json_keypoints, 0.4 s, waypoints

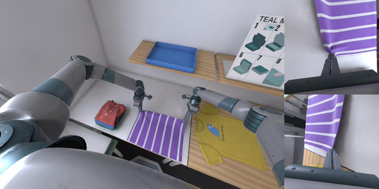R 541 -190 825, -53 9 -84, 85 -2 -53, 3. L 532 171 828, -11 -7 -99, -99 3 11, 3. Base. Head 18 52. Camera 129 23 1598, 58 19 -79, 31 -95 0
{"right": {"points": [604.2, -200.1, 926.8, 531.1, -189.5, 831.6, 550.5, -190.1, 819.4]}, "left": {"points": [544.9, 179.2, 946.7, 520.4, 171.5, 828.9, 543.6, 170.9, 826.5]}, "base": [0.0, 0.0, 0.000], "head": [0.315, 0.909]}

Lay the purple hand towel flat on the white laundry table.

{"right": {"points": [639.2, -200.6, 914.5, 560.1, -190.5, 824.2, 577.1, -191.0, 811.7]}, "left": {"points": [556.1, 179.6, 937.8, 546.5, 171.4, 818.1, 566.4, 170.9, 818.2]}}
